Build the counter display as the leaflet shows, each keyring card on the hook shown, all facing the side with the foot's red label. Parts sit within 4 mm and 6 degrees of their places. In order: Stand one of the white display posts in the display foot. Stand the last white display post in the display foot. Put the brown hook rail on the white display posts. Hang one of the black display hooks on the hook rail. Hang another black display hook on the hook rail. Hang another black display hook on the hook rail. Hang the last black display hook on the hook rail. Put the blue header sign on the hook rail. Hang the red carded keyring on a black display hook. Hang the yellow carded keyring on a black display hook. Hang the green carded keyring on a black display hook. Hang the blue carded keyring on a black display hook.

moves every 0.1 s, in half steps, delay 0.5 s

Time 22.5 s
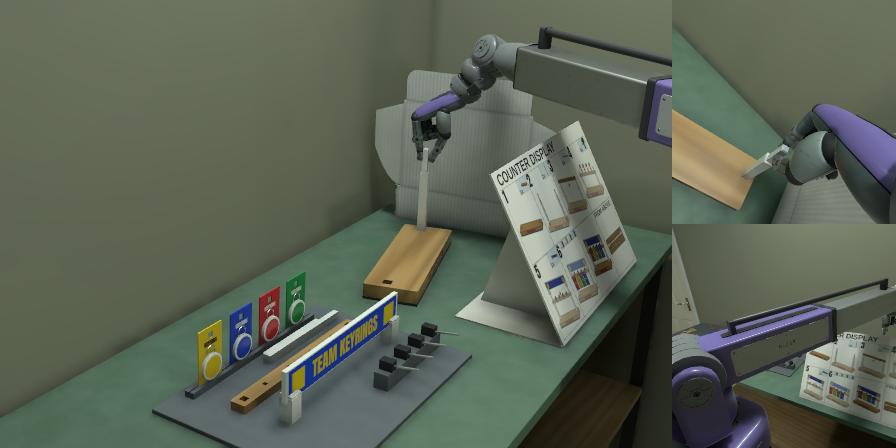C521 R547625679499600492406501533000t515541622i516562622m506534576r492529569l483531561e589574656

hold
Rt501504499i500498500r500500499
Rt500499500i500499500m500500501r500500501
Ri500501500m500501500r499500500
Rm500500499r500500499
Rt500500499i500501500m500500499r500500499
Rt500499500i500501500
Rt500494500i499505501m500500501r500500501
Rt500489500i499507500m500501506r500501503l500500504
Ri499505500m500502507r499502506l500501506
Ri500501500m500501503r499502506l500501506
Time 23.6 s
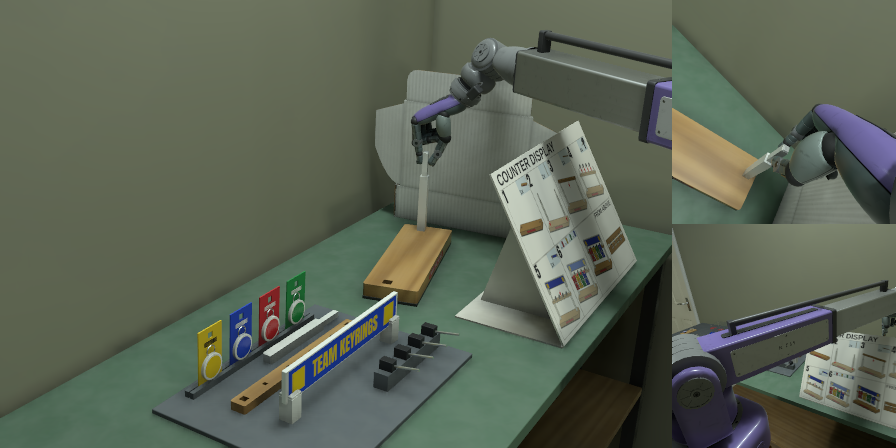C521 R547626679499600492406501533000t515539622i516563622m506534576r492529569l483531561e589576656

Ri500499500m500501503r499501503l500501506
Ri500498500m500501503r500501502
Rr500500502
Rm500501503r500500501l500501502
hold
hold
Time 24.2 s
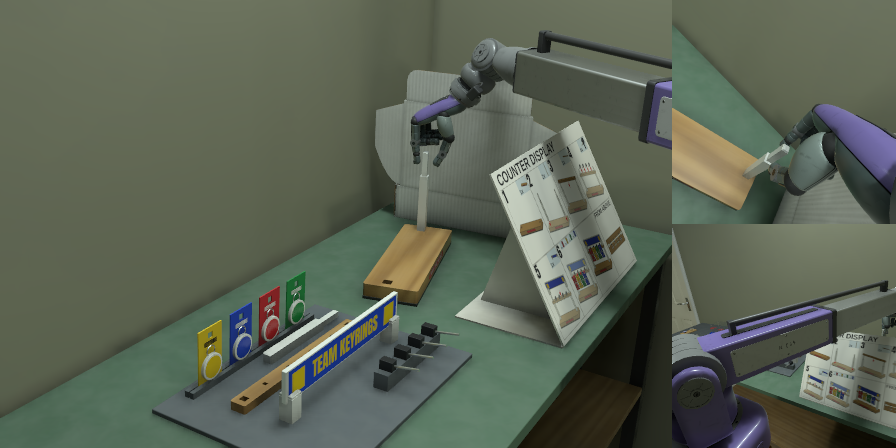C521 R547626679499600492406501533008t515529622i515569623m507535582r491531575l482531566e589576656

R501478499t500501500i500499500m500500501
R501458496
R497438489
R492432477
R477436450501502499500
R462448423500506497500
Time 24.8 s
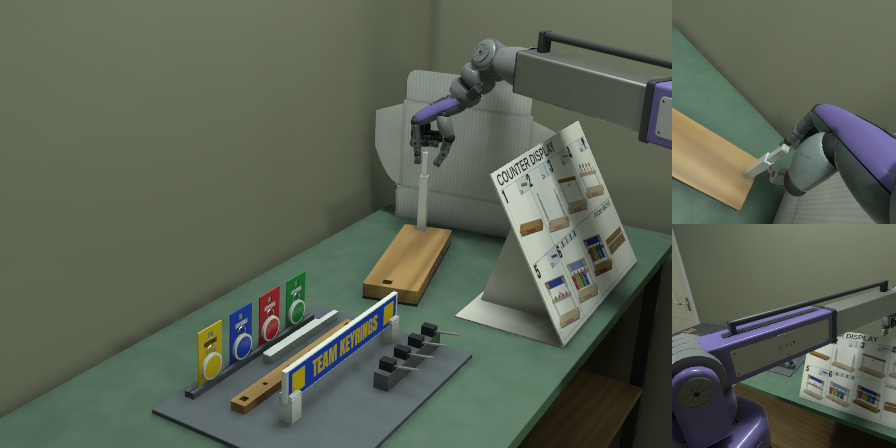C521 R547626679499600492406501533008t515528622i515567623m507537586r491531579l482532570e589576656

R452470404501508496500
R451492400501508496500
R452512399500508497500
R452526402500506497500
R452538404500506497500
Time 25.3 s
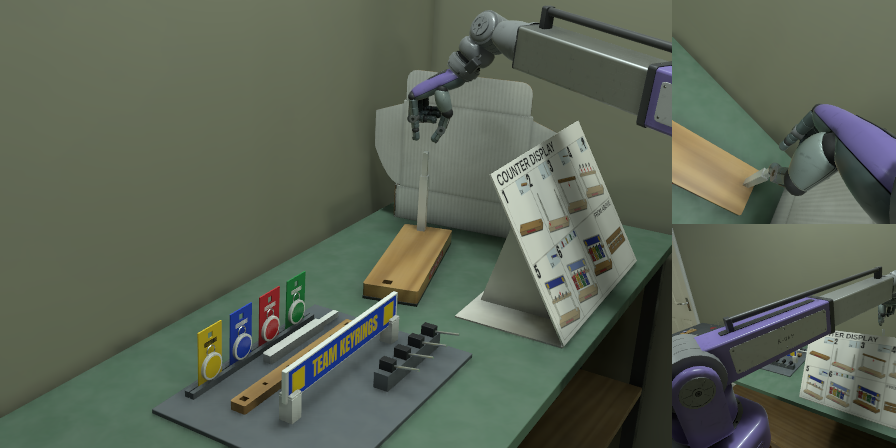C521 R544611672499600493406502534007t515529622i515566623m507537587r491531579l482532570e587564651

R454544406500506497500
R455548407500508497500
R455548407501508499500
R456548409501506496500
R456546406501506496500
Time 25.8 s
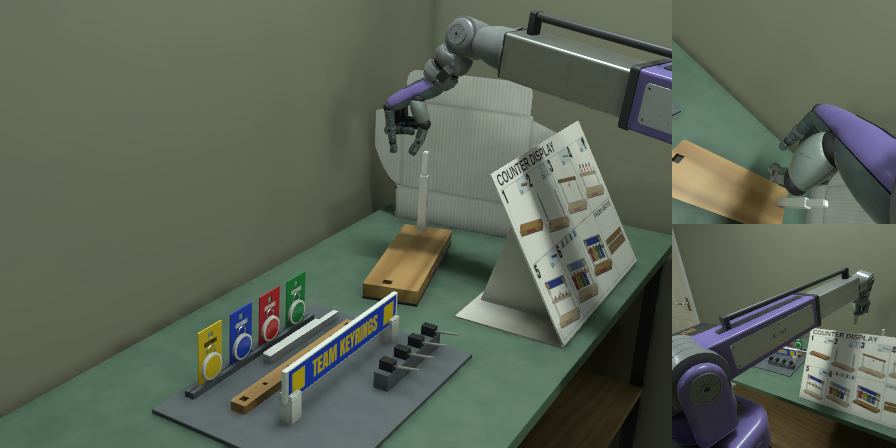C521 R531613648502600493409505541007t515529622i515566623m507537587r491531579l482532570e575563627

R455544407500506497500
R454544406500506497500
R455542407500508497500
R455542404500508497500
R455544407500506497500
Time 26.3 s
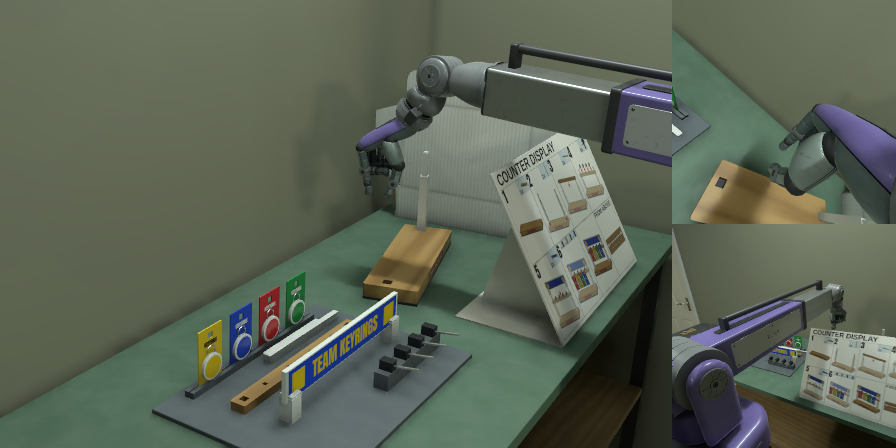C521 R518627622505600494412507547007t515529622i515566623m507537587r491531579l482532570e562575600

R458550413500506497500
R466562430
R478570449500504500500
R488562473
R496542490
